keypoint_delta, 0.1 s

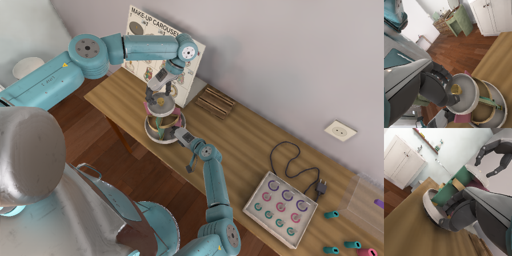R -60 859 413, -31 88 35, -58 -47 67, 21, tips 15 28 124, 24 65 126, 6 64 125. L -117 673 498, -2 100 -2, 82 3 57, 44, tips 16 -17 124, 24 -76 126, 6 -76 125. Base. Camera 923, 1 88 47, 100 -1 0

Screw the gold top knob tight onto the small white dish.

R521469477497498502502503496t500500500i500500500m500500500 L495470494516493518524507523t500500500i500500500m500500500 B500500500
